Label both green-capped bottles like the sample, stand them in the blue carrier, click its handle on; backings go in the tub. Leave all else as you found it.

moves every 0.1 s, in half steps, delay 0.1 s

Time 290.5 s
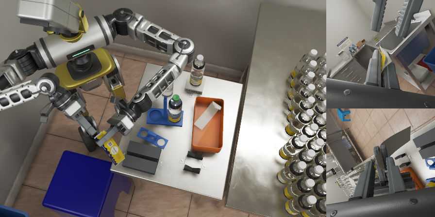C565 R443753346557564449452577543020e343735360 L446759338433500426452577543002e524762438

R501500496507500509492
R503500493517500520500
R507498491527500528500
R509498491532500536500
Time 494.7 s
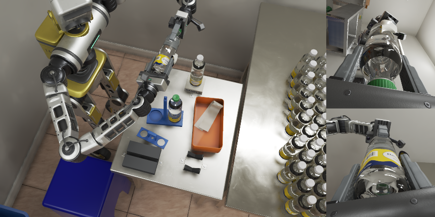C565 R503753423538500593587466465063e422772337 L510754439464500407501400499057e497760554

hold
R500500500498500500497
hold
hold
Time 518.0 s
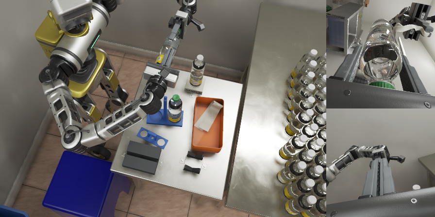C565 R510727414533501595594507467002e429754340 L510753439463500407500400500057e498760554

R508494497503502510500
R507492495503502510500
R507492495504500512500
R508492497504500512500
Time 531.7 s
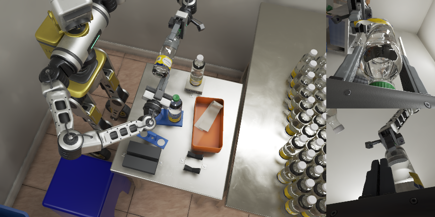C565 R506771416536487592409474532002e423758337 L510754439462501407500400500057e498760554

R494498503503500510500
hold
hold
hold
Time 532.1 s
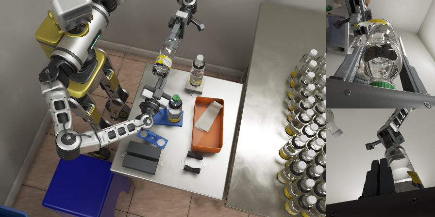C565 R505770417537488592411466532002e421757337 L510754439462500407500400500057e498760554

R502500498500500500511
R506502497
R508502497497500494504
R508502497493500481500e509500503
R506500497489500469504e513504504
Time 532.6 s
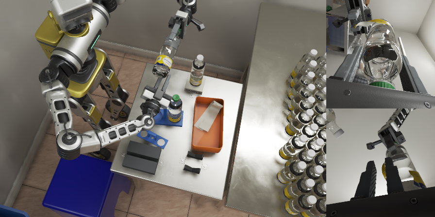C565 R506770416537488592410469532016e423757337 L510754439463500407500400500057e498760554

R506500499488500463500
R506498499486500464500
R504498499487500466500
R500498500489498465500
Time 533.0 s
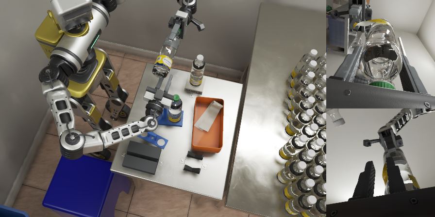C565 R508770416534487593406497533020e425759338 L510754439463500407500400500057e498760554

R500500500489500465500
R500502500489500469500
R498502500490500477500
R498504500494500487500
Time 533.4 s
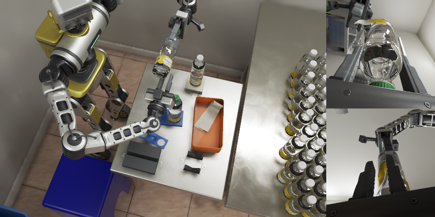C565 R508771416530487595408522532020e426761338 L510754439463500407500400500057e498760554

R498508500
R496510501
R496508501
R496508501
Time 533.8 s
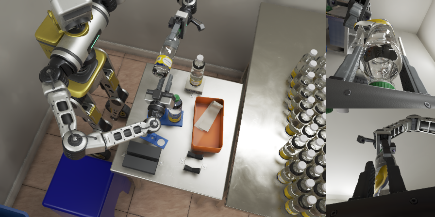C565 R507772416529487595409526532020e426762338 L510754439462500407500400500057e498760554

R496508503
R496508503
R496508501
R498506500
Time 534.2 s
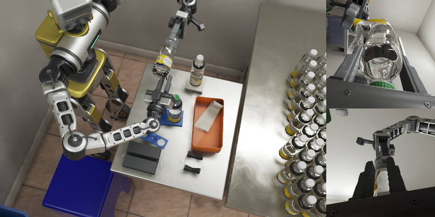C565 R507774416530488595409526532020e425763338 L510754439463500407500400500057e498760554

hold
hold
R495500491
R490498477
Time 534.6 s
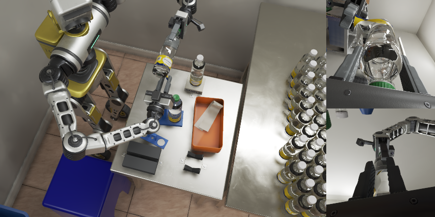C565 R507774416529488595409526532020e425763338 L510754439463500407500400500057e498760554

R486498462e481492493
R483498454e476492491
R482500450e470494490
R482500450
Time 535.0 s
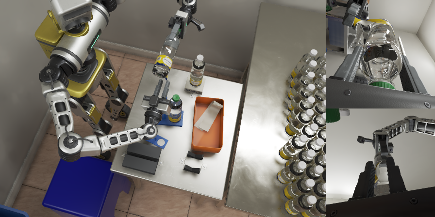C565 R503774408530488595409526532020e419762336 L510754439463500407500400500057e498760554

R486498460
R490498473499500496530
R494496487493502481500
R495492497484502462500
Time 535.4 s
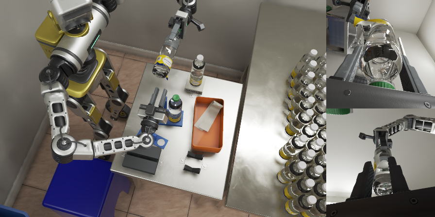C565 R501774400530488595409527532040e416762335 L510753439463500407500400500057e498760554

R496488501475504441500
R496484501468506424500
R496482501463508415500e490494498
R496480501462508413500
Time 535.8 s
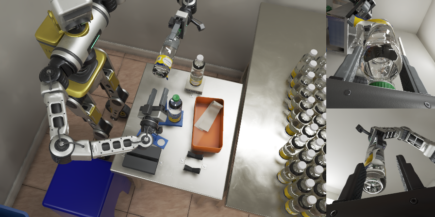C565 R500771400528493596435572524050e414762334 L510754439463500407500400500057e498760554

R496480501462508413500
R496482501464508412528
R496480501466506412500
R496480501466504412500
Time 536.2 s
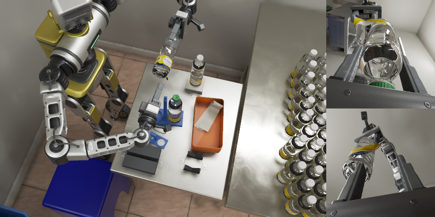C565 R499768400531499595487599505050e412763333 L510754439463500407500400500057e498760554

R496480501466502412500e494504499
R496480501468500412500e495504497
R496478503470500411500e498506498
R496480501470500411500
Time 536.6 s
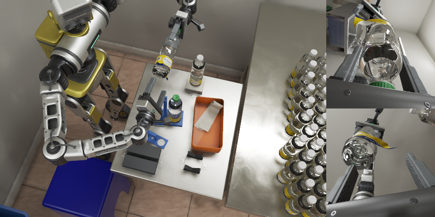C565 R499763400533501594550584482078e410764333 L510754439463500407500400500057e498760554

R496478501468498410500
R496480501468498410500
R496482501468500412500
R496484501468500412500
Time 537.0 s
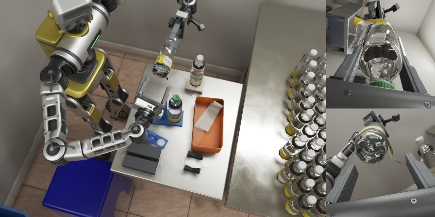C565 R498759400533501595592521468078e410768333 L510754439463500407500400500057e498760554

R496486501468500412500e504508501
R496490503470498411500e504508501
R498490500470498409500
R498490500468500410500
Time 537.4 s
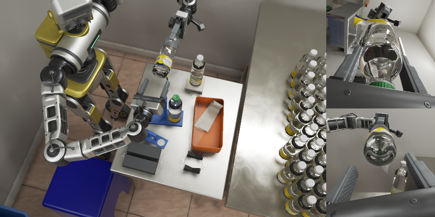C565 R497756400533501595587461470078e410769333 L510754439463500407500400500057e498760554

R498490500468500412500
R498490500469500414500
R498492500475500429500
R498494502482498450500e502508502
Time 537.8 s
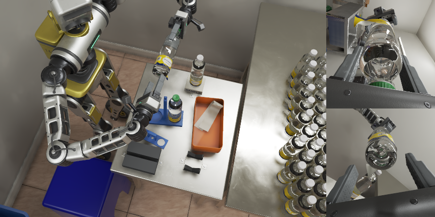C565 R497754400533501594542411486078e411774334 L510754439463500407500400500057e498760554

R502496512490498473500
R507498521497500490500
R508500527
R508500525
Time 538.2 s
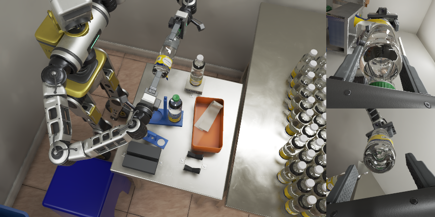C565 R498753402533501595519402494078e413775334 L510754439463500407500400500057e498760554

R504500516
hold
hold
hold
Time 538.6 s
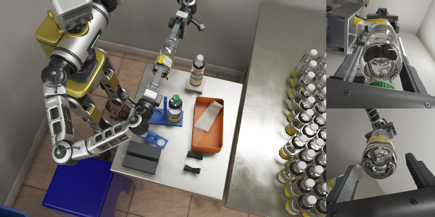C565 R499753406533501595520402494078e415775335 L510754439463500407500400500057e498760554

R503500510500500500496
R507500521
R512500537
R515500544e525494506
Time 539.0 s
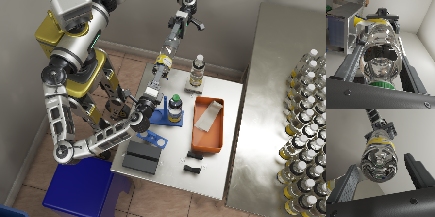C565 R500753410533501595520402494074e418776336 L510754439463500407500400500057e498760554

R515500548
R515500546
R514500538
R510500527
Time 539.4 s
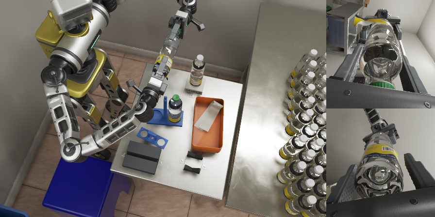C565 R504753420533501595520402494074e424775338 L510754439463500407500400500057e498760554

R504500514
hold
hold
R498500500500500500478
hold
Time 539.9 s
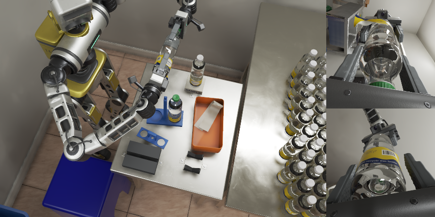C565 R504753422533501595520402494074e425775338 L510754439463500407500400500057e498760554

hold
hold
R500498500
hold
hold
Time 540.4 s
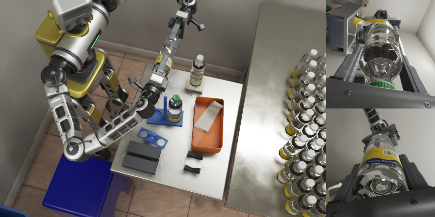C565 R504753422533501595520402494059e425775338 L510753439463499407500400501057e498760554

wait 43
R500500500503500506511
R500500500511500533500
R500500500519500558500
R500498500515500544500
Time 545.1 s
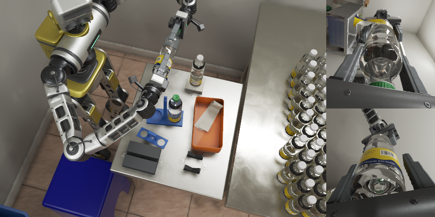C565 R504753422532501595535407489070e425773338 L510754439463500407500400500057e498760554

hold
hold
R498500500500500500482
hold
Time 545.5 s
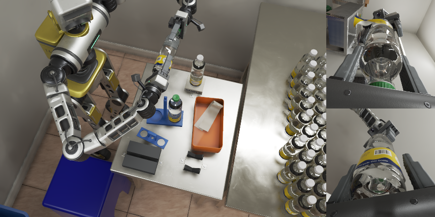C565 R504753422532501595547413485070e425772338 L510754439462500407500400500057e498760554

hold
hold
R500500500503500504510
R500500500511502531500e495486497
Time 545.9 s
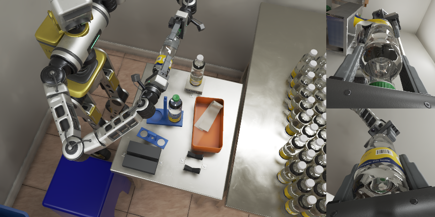C565 R504753422532501595548414484062e425773338 L510753439463499407501400501057e498760554

R500498500521502556500
R498498500515500542500
hold
R500500500
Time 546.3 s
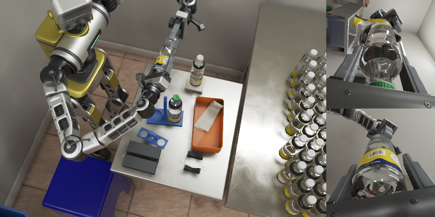C565 R504753422532501595570432477070e424770337 L510754439463500407500400500057e498760554

R500500500500500500483
hold
hold
hold
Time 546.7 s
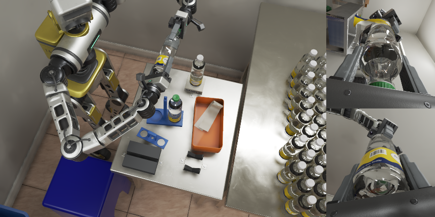C565 R504753422532501595570432477061e424770337 L510753439463500407500400500057e498760554

R500498500503502504509
R500498500513502530500
R500500500520500554500e495478497
R500502500514500540500
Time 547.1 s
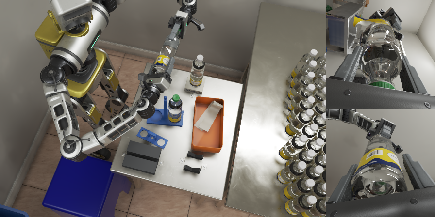C565 R504753422533500595582450472070e424767337 L510754439463500407500400500057e498760554

R500500500504500516500
hold
R498498500500500500482
hold
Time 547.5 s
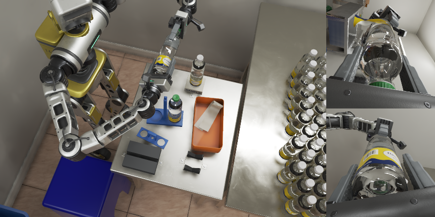C565 R504753422533501595585456471068e423766337 L510754439463500407500400500057e498760554

hold
R500500500
R500500500503500504509
R500500500511500533500
R500500500519500558500
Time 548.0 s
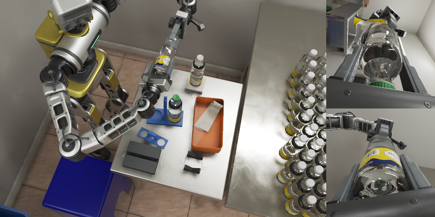C565 R504753422532501595586457471066e423766337 L510754439463500407500400500057e498760554

R500500500515500544500
hold
hold
R498500500500502500482
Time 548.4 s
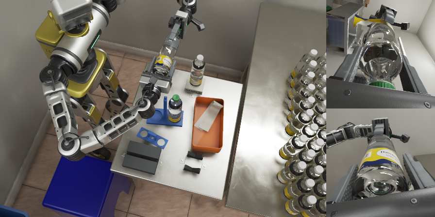C565 R504753422532501595594486468070e423764337 L510754439463500407500400500057e498760554

hold
hold
hold
R500500500503500506508
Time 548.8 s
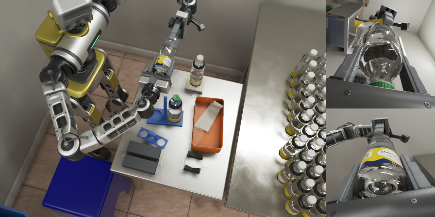C565 R504753422533501594594486468062e423764337 L510754439462500407500400500057e498760554

R500500502514500536500
R500500502522500563500
R500498500515500548500
R500500500507500519500
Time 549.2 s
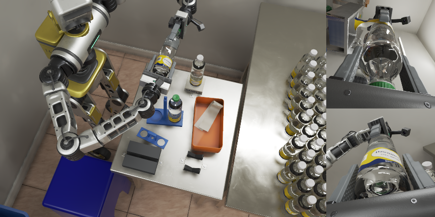C565 R504753422532501595593517468070e423762337 L510754439463500407500400500057e498760554

hold
R500500500500500500482
hold
R498498500
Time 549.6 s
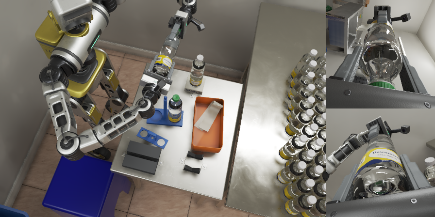C565 R505753422532501595592521468061e423762337 L510753439463500407500400500057e498760554

hold
R498500500500500500509
R498500500504500514500
R498500500510500525500
R500500500507500519500
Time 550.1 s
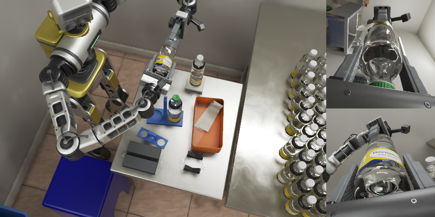C565 R504753422533501595591525468070e423761337 L510754439463500407500400500057e498760554

hold
hold
hold
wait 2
R500500500504500514497e496488499
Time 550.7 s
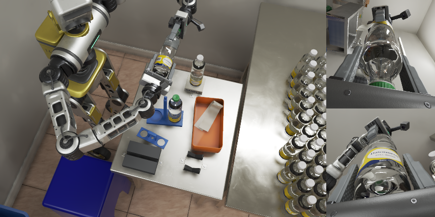C565 R504753422532501595589534469070e423761337 L510754439463500407500400500057e498760554

R500500500510500525500
R498498500510500529500
R498500500508500525500
R500498500504500516500
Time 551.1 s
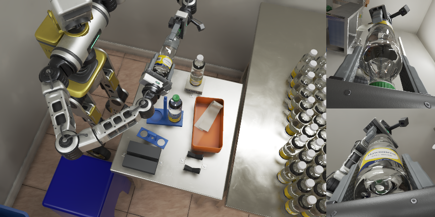C565 R504753422532501595582550472067e422759337 L510754439462500407500400500057e498760554

R500500500
hold
R498500500500500500485
R498500500
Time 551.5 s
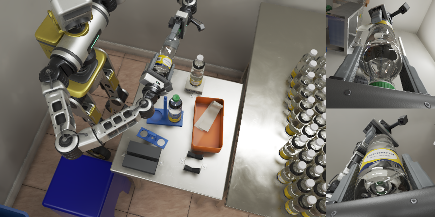C565 R504753422532501595579554472066e422758337 L510754439462500407500400500057e498760554

hold
hold
R498500502503500504507
R498500500507500519500
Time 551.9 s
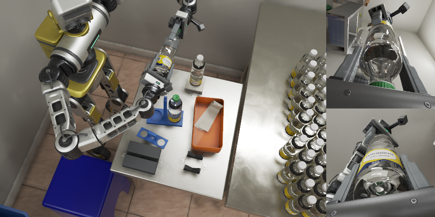C565 R504753422533501595579555472061e422758337 L510754439462500408500400500057e498760554

R498500500514500538506
R500498500517502546500
R500498500515500546500
R500500500510500529500
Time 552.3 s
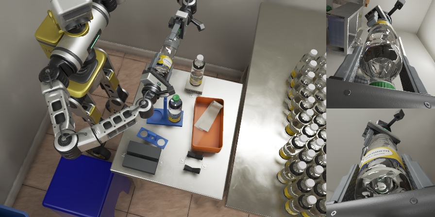C565 R504753422533501595558579479067e422756337 L510754439462500407500400500057e498760554

R498500500503500510500
R498500500
R500498500500500500485
R500500502500500500500
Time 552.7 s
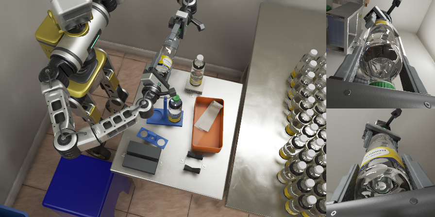C565 R504753422533501594554582481061e422756337 L510753439462500407500400500057e498760554

hold
hold
R498498500500500502508
R498498500507500519500
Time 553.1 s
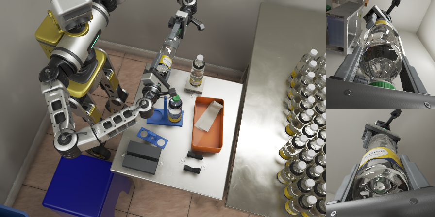C565 R504753422533501594553582481063e422756337 L510753439462499407500400501057e498760554

R498498500514500538504e498482502
R500500500517500548500
R498500500517500546500
R498500500510500529500
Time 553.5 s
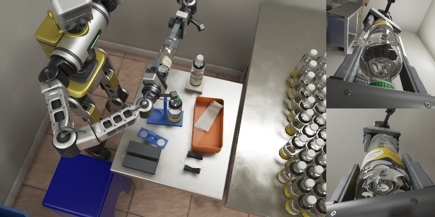C565 R504753422533501594529595489067e422753337 L510754439462500407500400500057e498760554

hold
hold
R500500500500500500485
hold
